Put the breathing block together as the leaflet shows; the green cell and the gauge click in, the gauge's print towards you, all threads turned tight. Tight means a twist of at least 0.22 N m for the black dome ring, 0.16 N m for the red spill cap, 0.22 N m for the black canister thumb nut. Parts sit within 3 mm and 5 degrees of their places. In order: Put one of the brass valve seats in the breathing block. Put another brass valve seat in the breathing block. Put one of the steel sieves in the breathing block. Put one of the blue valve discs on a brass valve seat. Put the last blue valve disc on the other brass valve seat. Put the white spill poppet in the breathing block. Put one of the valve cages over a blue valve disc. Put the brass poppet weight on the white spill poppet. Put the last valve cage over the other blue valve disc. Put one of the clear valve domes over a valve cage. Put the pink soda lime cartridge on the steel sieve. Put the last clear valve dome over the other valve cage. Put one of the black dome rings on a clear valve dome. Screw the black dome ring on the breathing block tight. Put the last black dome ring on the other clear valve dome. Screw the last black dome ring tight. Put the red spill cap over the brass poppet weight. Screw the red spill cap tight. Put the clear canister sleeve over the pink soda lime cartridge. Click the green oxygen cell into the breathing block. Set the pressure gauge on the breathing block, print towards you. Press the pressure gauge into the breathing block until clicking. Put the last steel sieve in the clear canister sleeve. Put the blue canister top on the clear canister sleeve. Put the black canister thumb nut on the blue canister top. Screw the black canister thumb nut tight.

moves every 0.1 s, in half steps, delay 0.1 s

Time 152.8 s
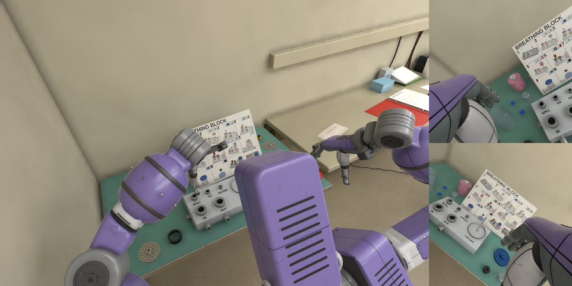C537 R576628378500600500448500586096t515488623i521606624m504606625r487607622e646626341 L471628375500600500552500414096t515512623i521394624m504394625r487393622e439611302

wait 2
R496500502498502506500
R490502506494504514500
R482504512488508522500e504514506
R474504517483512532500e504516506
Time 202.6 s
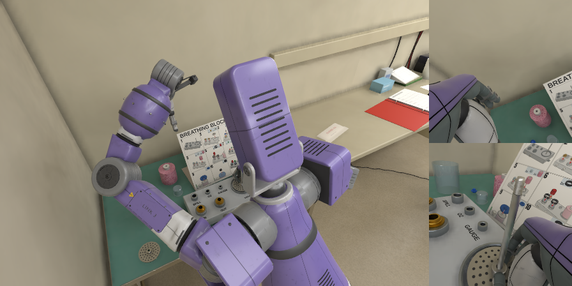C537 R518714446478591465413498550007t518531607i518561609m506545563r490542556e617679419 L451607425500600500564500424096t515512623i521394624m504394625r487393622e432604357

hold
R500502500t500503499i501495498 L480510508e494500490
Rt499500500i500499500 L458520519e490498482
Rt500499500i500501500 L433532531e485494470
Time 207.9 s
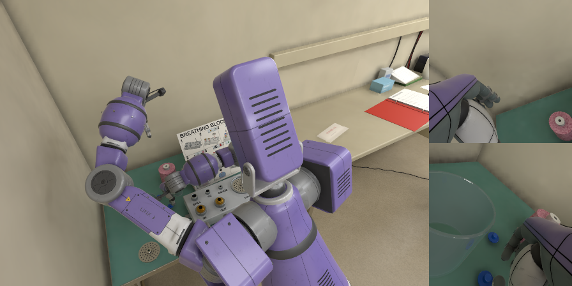C537 R434716428501600500442501582014t517527606i518567608m506544575r490540566e517656436 L423621437500600500565500424096t515512623i521394624m504394625r487393622e428608352

R502538500e500514494
R500532500
R500522500
R500510500
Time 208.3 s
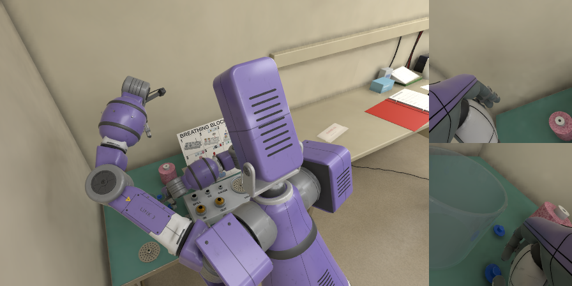C537 R434723428500600501442500582014t517527606i518567608m506544575r490540566e518659435 L423621437500600500565500424096t515512623i521394624m504394625r487393622e428608352

hold
hold
Rt500505500i500495500
hold
R500500500t501504500i501495500
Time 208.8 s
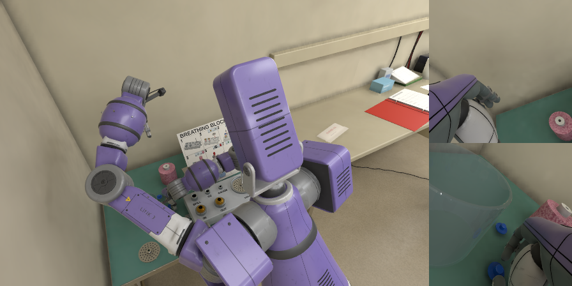C537 R434725428500600501442500582012t517528606i517566608m506544574r490540566e518660435 L423621437500600500565500424096t515512623i521394624m504394625r487393622e428608352

Ri501495500
Rt500501500i500495500
Rt500502500i500495500
Rt500503500i501495500
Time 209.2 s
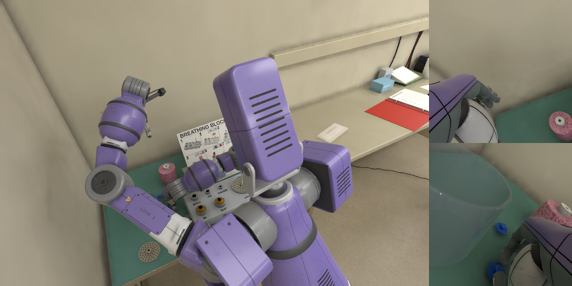C537 R434725428500600501442500582005t518532606i518559608m506544574r490540566e518660435 L423621437500600500564500424096t515512623i521394624m504394625r487393622e428608352

Rt500504500i501495500
Rt500501500i500499500
Rt500501498i500498498m500500499r500500499
Rt501503497i501497497m500500497r500500497
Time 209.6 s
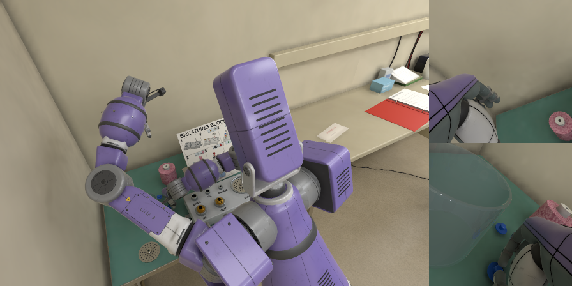C537 R434725428500600501442499582001t517534607i519556609m506544574r490540566e518660435 L423621437500600500564500424096t515512623i521394624m504394625r487393622e428608352

Rt501503498
R500488500t501504499i501496499m500500497r500500497
R502468500i500495498m500500497r500500497
R516446494500498500500t500504498m500500497r500500497
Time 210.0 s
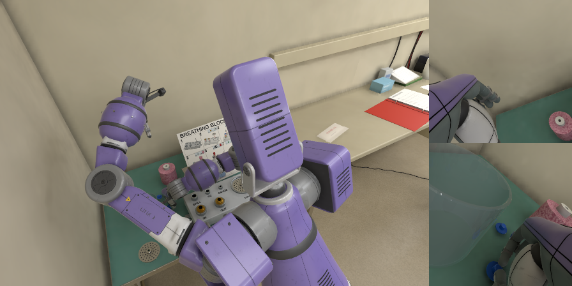C537 R434724428500600501442500582000t518534606i519556608m506544571r490541563e518660435 L423621437500600500564500424096t515512623i521394624m504394625r487393622e428608352

R538432483500496500500t500505498i500495498m500500497r500500497e525466534
R561432471500496500500e537466541
R581440462500494498500m500500497r500501497e545472541
R593452456498494498500e547482537
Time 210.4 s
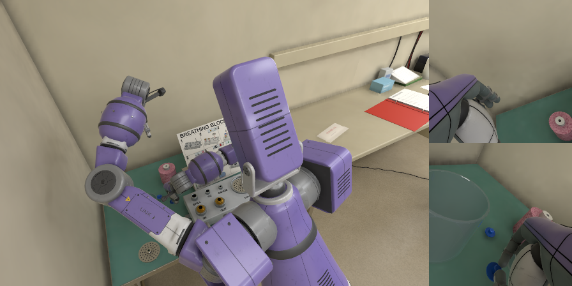C537 R441711425499600501441499580000t518534606i519555608m507544568r490541559e522654441 L423621437500600500564500424096t515512623i521394624m504394625r487393622e428607352

R597452456498494498500i501495497m500500497r500501498e547484533
R597456454500496498500e543486529
R589458458500496498500m500501498r500501499e534486521
R575472464500496498500e526492515
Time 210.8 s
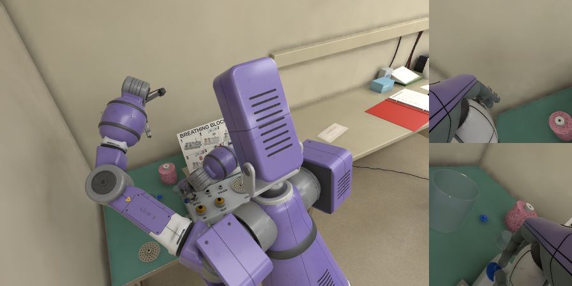C537 R460702417499600501437499578000t518534607i519555608m507544564r490542557e532651448 L423621437500600500564500424096t515512623i521394624m504394625r487393622e428608352

R554498475e518504508
R530514485500498498500
hold
hold
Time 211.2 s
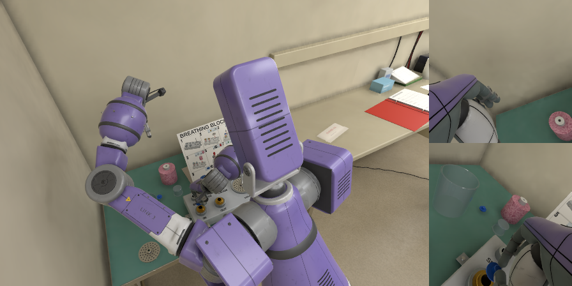C537 R471699411500600501436499577001t518534607i519555608m507545563r490543556e536651450 L423621437500600500564500424096t515512623i521394624m504394625r487393622e428608352

R500500500
hold
R500504500502500500500
R500512500506500502500
R502520500508500502500
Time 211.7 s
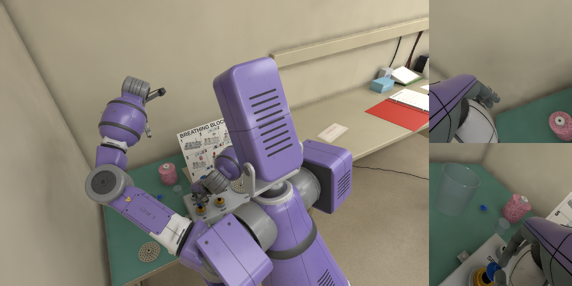C537 R472700411500600501435499576001t518534607i519555608m507545563r490543556e536651450 L423621437500600500564500424096t515512623i521394624m504394625r487393622e428608352

R502526500508500502500
R502526500506500502500
R500522500
R500514500
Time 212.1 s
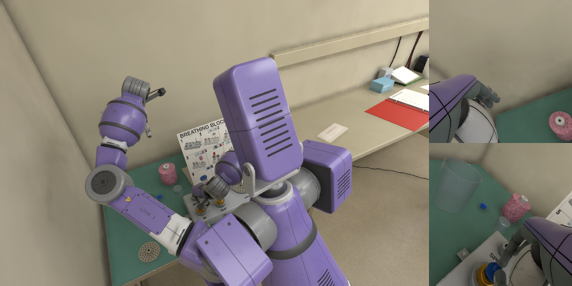C537 R472705411499600506436494576001t518534607i519555608m507545563r490543556e535654449 L423621437500600500565500424096t515512623i521394624m504394625r487393622e428608352

hold
R500502500
hold
hold
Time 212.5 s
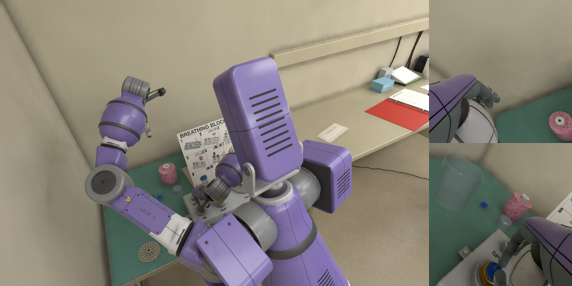C537 R472707411498600507435494576001t518534607i519555608m507545563r490543556e535655449 L423621437500600500564500424096t515512623i521394624m504394625r487393622e428608352

Lm500501500
Li498500500m500515500r500508501
Li496500500m500547485r500538496
Li495500500m501554465r502562471
Lm502540454r502552451
Li498500500m502516466r503525455
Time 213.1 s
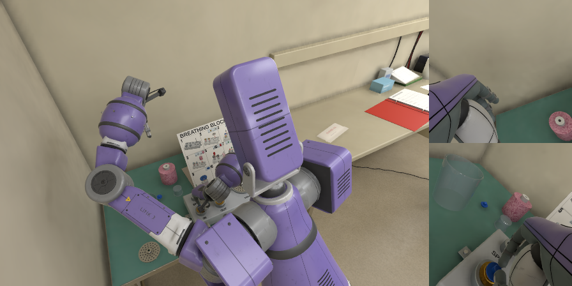C537 R472707411498600507435494576001t518534607i519555608m507545563r490543556e535655449 L423621437500600500565500424080t515512623i517394624m504440609r487436614e428608352

Lr501504474
Lm501501495r500500491
Lr500500496
Rt500503499i500497499 L498512500t500495501i500505501m500500499r500500498
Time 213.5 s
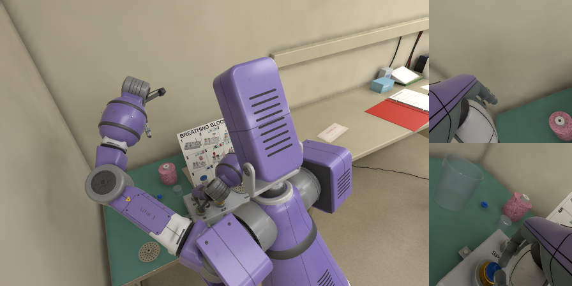C537 R472707411498600507435494576001t518534607i519555608m507545563r490543556e535655449 L423621437500600500565500424072t515512623i515395624m506456575r490460568e428608352

Rt500499500i500499500 L498534502500496500500t500489502i500511502
Ri500501500 L494562504500492500500t500488501i500512501
Rt500498500i500502500 L492588506500490500500t500489499i500513495
Rt500497500i499503500 L490606504500490500500t500490494i500511490
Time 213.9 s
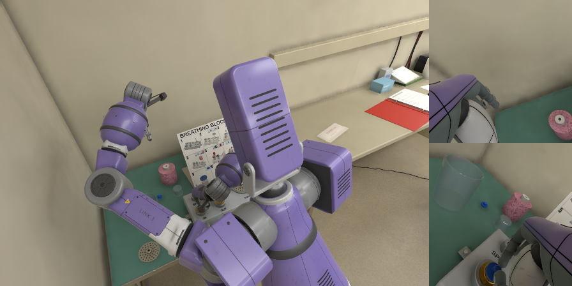C537 R472707411498600507435494576001t517533607i519555608m507545563r490543556e535655449 L423627438500600500567500425057t515502625i515405626m506456574r490460566e426611352

Rt500495500i499507500m500499503r500499502 L490616504500488500500t500489487i501512483e484550492
Rt500493501i499510500m500500506r500499505 L492614504500488500500t501489484i501510487
Rt500497500m500500506r500498506 L492614506500488500500t501491488i501510493
R500490502m500500506r500499506 L492622506500488500500t501489494i501510499
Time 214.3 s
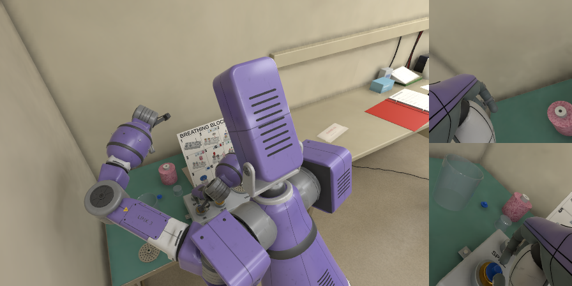C537 R472707411498600507435494576010t517528607i518563608m507544566r490542558e535654449 L420649439500600500572500431033t516487613i516423609m506456574r490460566e423622350

R502468508i500501499m500499505r500499505 L490620506500486500500t500490498i500505500e496554502
R509452530500504500500e518466518 L490618504500486500500t500496499i500504500e500550504
R519450560498512498500m500500502e545460529 L490616504500488500500e504552506
R528450585496516500500e569458533 L492614506500488500500t500501500e506554508
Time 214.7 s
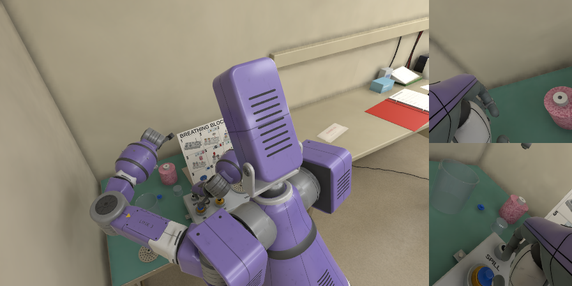C537 R473701414499600507436494577013t518527607i517566608m507543573r490540565e537651450 L419674440500600500579500438018t517476607i517431608m506456574r490460566e422633350

R532454599496518498500e581464532 L492618506500488500500t500498500i500501500e510556512
R534450603496518500500e583462526 L492616506500486500500t500497500e514556514
R532450601496518500500e578464518 L492608506502488500500t500499499i500503499e516552514
R532450603496520500500e574466513 L494598504500490500500t501495498i501506497m500500498r500500498e516546514
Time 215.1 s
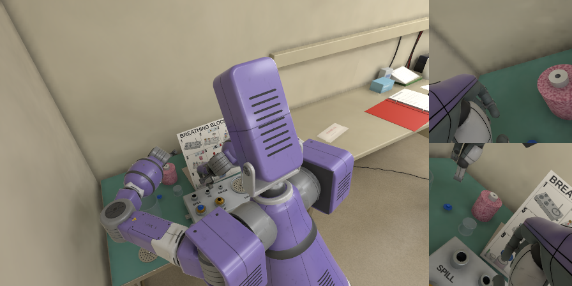C537 R479691433500600504446497584013t517527607i517567607m507544574r490540566e552643457 L417698441500600500584500445016t517475606i517433608m506456574r490460566e424644352

R534450603498520498500e568468509 L494576502500492500500t501500500i500501500m499500500r500499500
R532452597498518498500 L498544502t500499501i499498501m500500501r500500501
R530454595498516500500 Lt500501501m500500501r500500501
R528460583498514500500 L500504498
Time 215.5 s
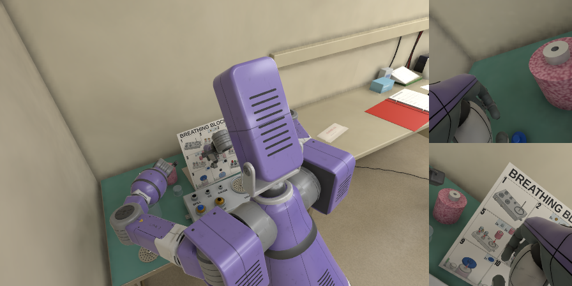C537 R485681453501600502457499590013t517527607i517567607m507544574r490540566e566637459 L416714442501600500587499450013t517473606i518435607m506456574r490459566e427652355

R521468564498512500500 Li500499500
R513480542498508500500 L500500500
R504492518500504500500
hold
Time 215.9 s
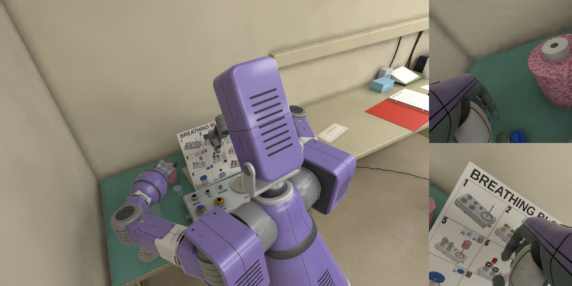C537 R490674467500600499465501594013t517527607i517567607m507544574r490540566e572634459 L416714441500600500587499450014t517473606i517433608m506456574r490460566e427652355

hold
hold
L502510498
L502522498
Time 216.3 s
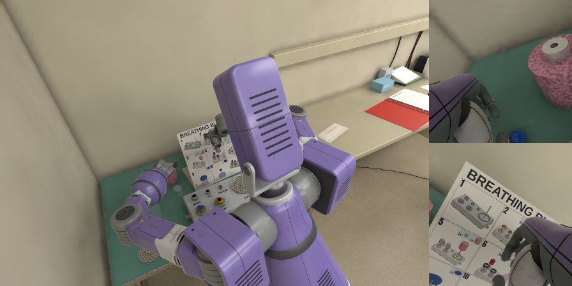C537 R490674468501600500466500594013t517527607i517567607m507544574r490540566e572634459 L416714441501600500587499450014t517473606i517433608m506456574r490460566e427652355

L504536496
L504540498502498502500
L502538498
L500530500
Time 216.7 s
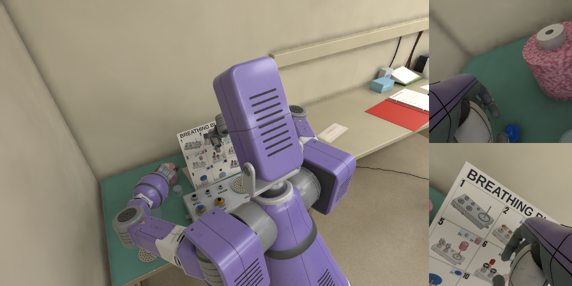C537 R490674468501600500466500594013t517527607i517567607m507544574r490540566e572634459 L416721441500600500587500450014t517473606i517433608m506456574r490460566e428655355

L500518500
hold
hold
Lt500497500i500503500
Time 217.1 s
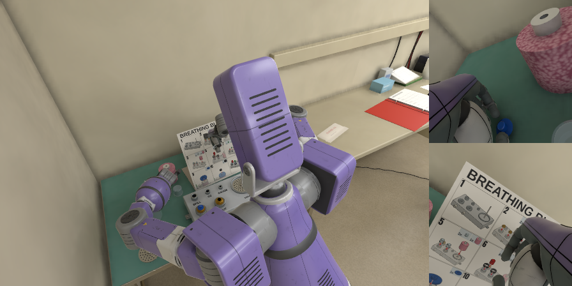C537 R490674468501600500466500594013t517527607i517567607m507544574r490540566e572634459 L417725441500600501587501451014t517473606i517433608m506456574r490460566e429658355

Lt500495500i500505500
hold
Li500505500
Li500505500
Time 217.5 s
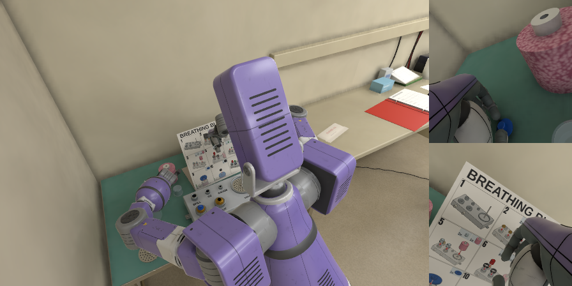C537 R490674468501600500466500594013t517527607i517567607m507544574r490540566e572634459 L417725441500600501587501451007t517469606i518437608m506456574r490460566e429658355

Lt500498500i500505500
Lt500497500i500505500
Lt500497500i500505500
Lt501497500i501505500
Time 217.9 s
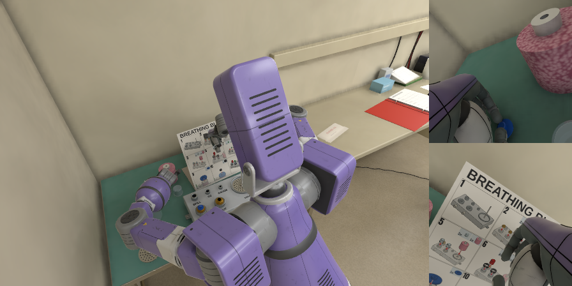C537 R490674468501600500466500594013t517527607i517567607m507544574r490540566e572634459 L417725441500600501587501451001t517466606i518443608m506456574r490460566e429658355

Lt500501500i500501499
Lt501498498i501503497m500500499r500500499
Lt501497497i501503497m500500497r500500497
L500496500
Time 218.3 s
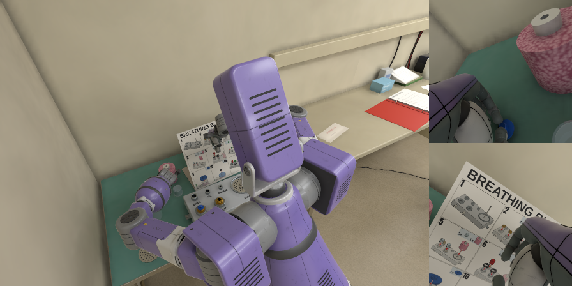C537 R490674468501600500466500594013t517527607i517567607m507544574r490540566e572634459 L417725441500600501587501451001t518466606i519445608m506456573r490460565e429658355

L502478500500502500500t500495498i501505498m500500497r500500497
L508456500500504500500m500500497r500500497
L530440501500508500500m500500497e486468496
L556434503500510500500m500500497r500500497e490466502
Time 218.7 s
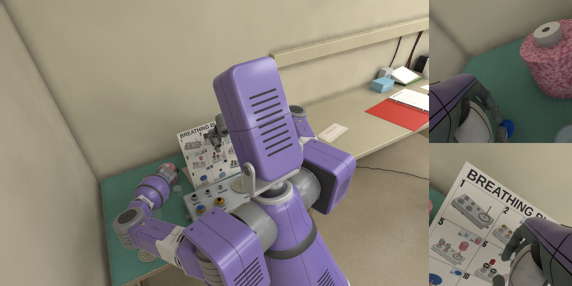C537 R490674468501600500466500594013t517527607i517567607m507544574r490540566e572634459 L418719441500600501586501449000t518466606i519444608m506456569r490460561e428656354

L584442500498512500500e496474508
L602456498498514498500m500500497r500499497e504486514
L608470490498514498500e506492516
L610470482500512500500m500500497r500499498e508492516
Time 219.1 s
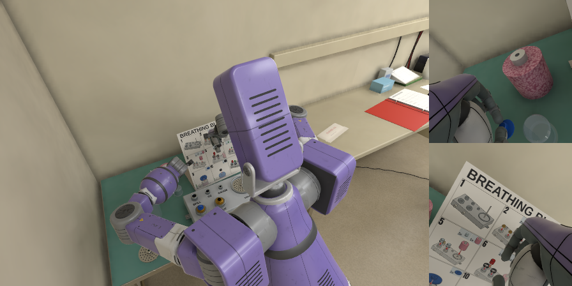C537 R490674468501600500466500594013t517527607i517567607m507544574r490540566e572634459 L435708441500600500581500442000t518466606i519444608m506456566r490459558e427651355

L609474472500512500500e508496516
L607474466500512500500e508498516
L603478460498514498500m500499499r500499499e510500518
L605478456498514498500e514500522
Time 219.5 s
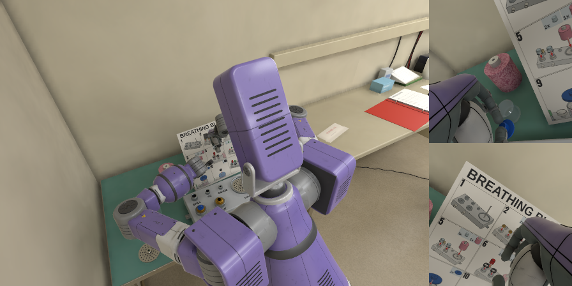C537 R490674467501600500466500594013t517527607i517567607m507544574r490540566e572634459 L457703435499600501576501435000t518466606i519444608m506456564r490458557e428650358

L603480452500514500500e519502526
L601482452500512500500e525504532
L597482454498512500500e529502537
L587486458498512498500e529482541
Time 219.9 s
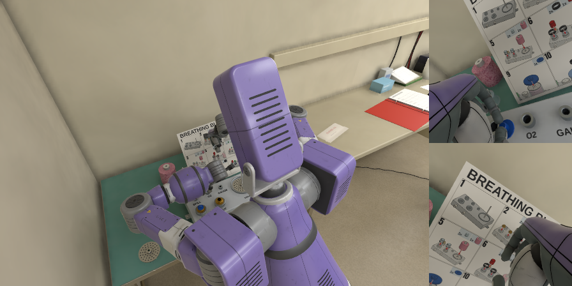C537 R490674467501600500466500594013t517527607i517567607m507544574r490540566e572634459 L478698425500600501569501428001t518466606i519444608m506455563r490457556e432650364

L563504469498510500500e523484534
L540518481498506500500e516498520
L518516492
L506508498
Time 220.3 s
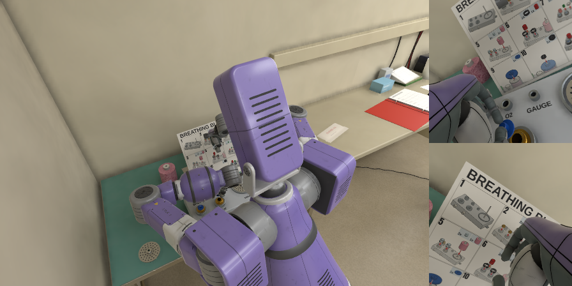C537 R490674467500600500466500594013t517527607i517567607m507544574r490540566e572634459 L490699420500600500565500424001t518466606i519444608m506455563r490457556e437649370

hold
hold
L500508498502500502500
L500518496504500504500
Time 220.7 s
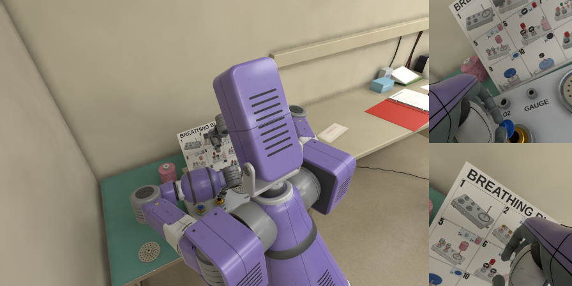C537 R490674468501600500466500594013t517527607i517567607m507544574r490540566e572634459 L490700420500600500565500424001t518466606i519444608m506455563r490457556e437649370

L502524496
L502526496502500502500
L500524498
L500520500
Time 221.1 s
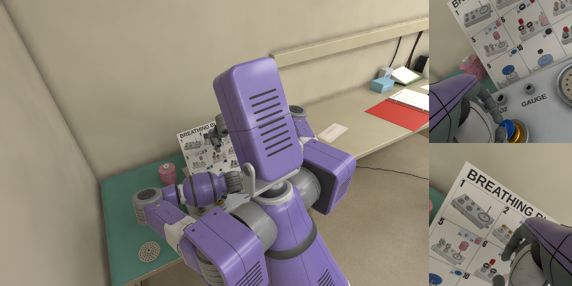C537 R490674468501600500466500594013t517527607i517567607m507544574r490540566e572634459 L491705419498600502565503424001t518466606i519444608m506455563r490457556e438652370

L498512500
hold
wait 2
Lt500498499i500502499
Lt501500500i500501500
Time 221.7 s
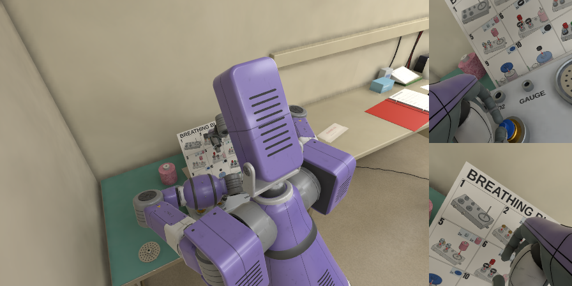C537 R490674468501600500466500594013t517527607i517567607m507544574r490540566e572634459 L490707419498600502565503424001t518466606i519444608m506455563r490457556e438653370

Lt500501500i500499500
Lt500502500i500498500
Lt500503500i500497500
Lt500507500i499491500m500501505r500501504
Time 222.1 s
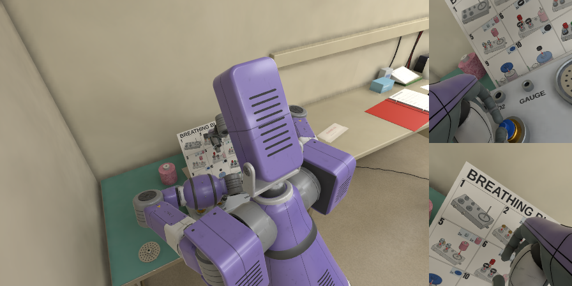C537 R490674468501600500466500594013t517527607i517567607m507544574r490540566e572634459 L490707419498600502565503424003t518467606i519444608m506455563r490457556e438653370

Lt499506501i498491500m500500506r500502506
Lt499503500m500500506r500502507
Lm500500506r500501505
Lt500499499m500501505r500500504
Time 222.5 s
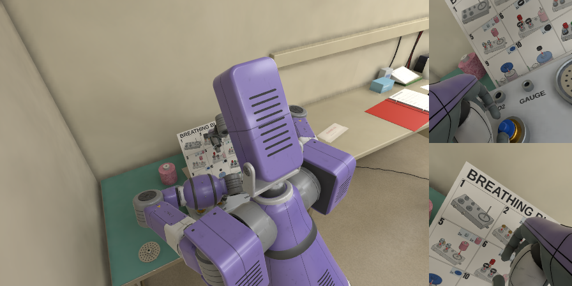C537 R490674468501600500466500594013t517527607i517567607m507544574r490540566e572634459 L490707419498600502565503424014t517473607i517434608m506456569r490459562e438653370

L500488500
L500468500
L492442500m500500501e490446506
L476422498e478412498
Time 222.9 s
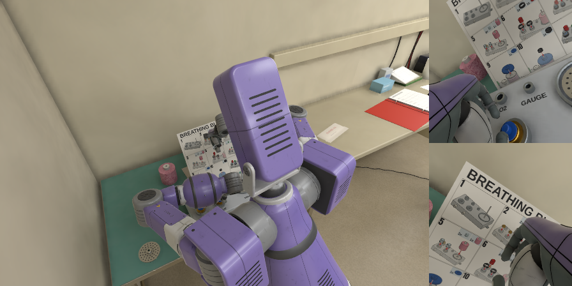C537 R490674468501600500466500594013t517527607i517567607m507544574r490540566e572634459 L490704419498600502565503424012t517472606i517434608m506457574r490459566e438652370

L454414497e464392477
L430418495e451408449
L416424494e447434429
L410428494e448454419
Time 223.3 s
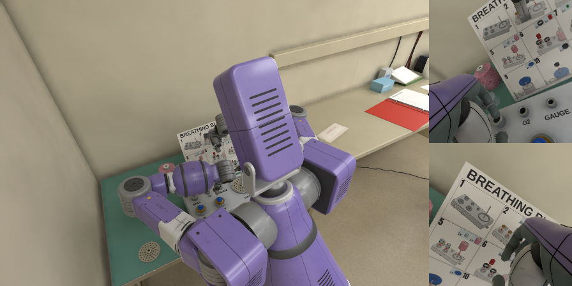C537 R490674468500600500466500594013t517527607i517567607m507544574r490540566e572634459 L482688418497600503565504424012t517472606i517434608m506457574r490459566e431633366

L410428494498502500500e454458415
L410430496
L410432496
L410430494
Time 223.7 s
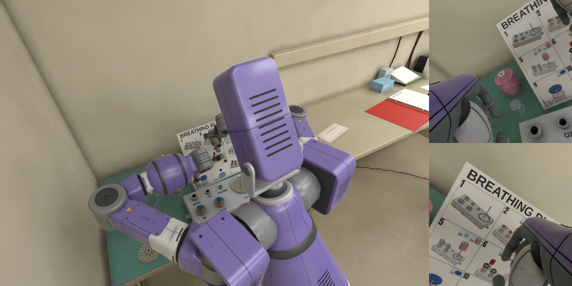C537 R490674467500600500466500594013t517527607i517567607m507544574r490540566e572634459 L463673417498600502564503423012t517472606i517434608m506457574r490459566e422625349

L410430494
L410430496500500498500
L408430496
L410430494
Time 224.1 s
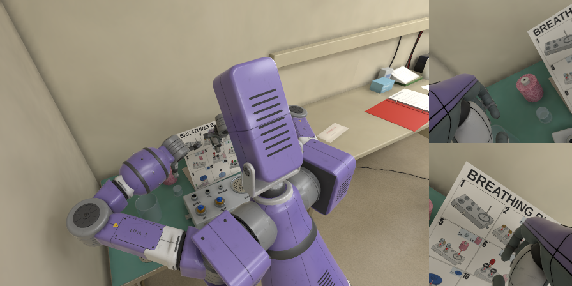C537 R490674467500600500466500594013t517527607i517567607m507544574r490540566e572634459 L445659416499600501564502423012t517472606i517434608m506457574r490459566e418620334

L410432494
L408430494
L412432496498500500500
L410428496
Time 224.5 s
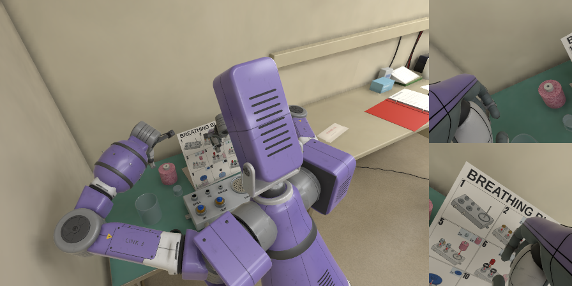C537 R490674467500600500466500594013t517527607i517567607m507544574r490540566e572634459 L426645414499600501564501423012t517472606i517434608m506457574r490459566e417618326

L410430496
L410432494
L412432494
L418436494
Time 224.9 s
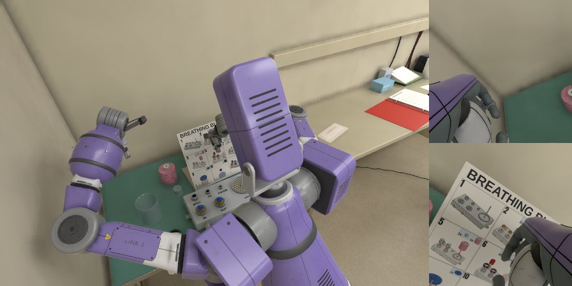C537 R490674468500600500466500594013t517527607i517567607m507544574r490540566e572634459 L408630413500600500564500423012t517472606i517434608m506457574r490459566e418614326

L430452495500500500500
L450484497
L470504499
hold
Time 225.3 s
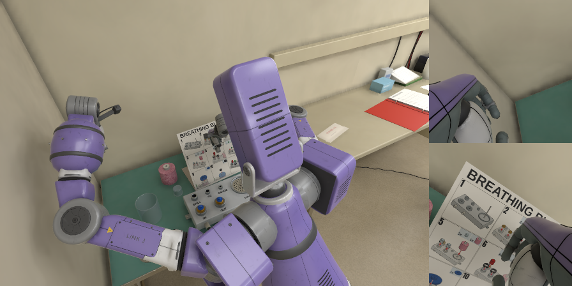C537 R490674468501600500466500594013t517527607i517567607m507544574r490540566e572634459 L394621412501600500564500423012t517472606i517434608m506457574r490459566e419610329

hold
hold
Ri500500501
Rt500498504i499504506m499500504
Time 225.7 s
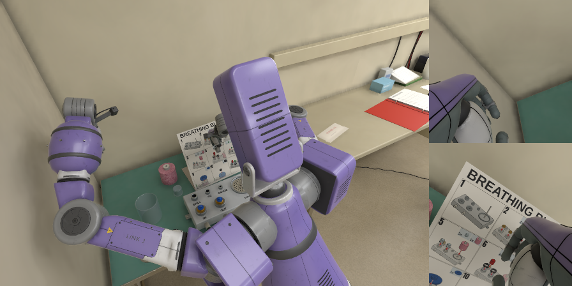C537 R490674467501600500466500594013t517527607i517567607m507544574r490540566e572634459 L392622412500600500564500423012t517472606i517434608m506457574r490459566e419611329

Rt500488513i500516515m499503522
Rt501474517i501530516m498525542
Rt498468512i504532509m500549543
Rt499474503i505517502m500556526
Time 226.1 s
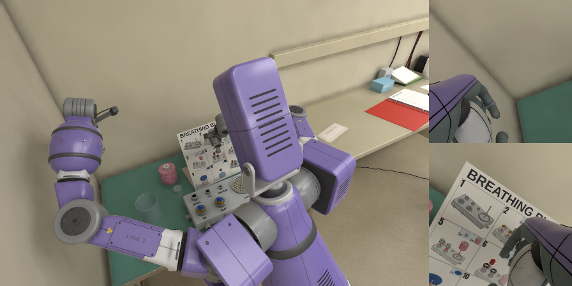C537 R490674467501600500466500594038t518514620i517585624m505548599r490540566e572634459 L392622412500600500564500423012t517472606i517434608m506457574r490459566e419611329

Rt498486499i505508499m502535507
Rm501518500
hold
Ri501501500 B500500499
